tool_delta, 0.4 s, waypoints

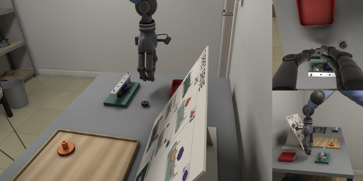R 24 386 831, 0 100 0, -35 0 -94, 15, tips 0 -19 176, 15 18 177, -15 20 178. Base. Camera 1282, -4 48 88, 100 8 0

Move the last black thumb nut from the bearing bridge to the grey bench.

R508501540500501538485t500514494i500490496m500488496 B500500500
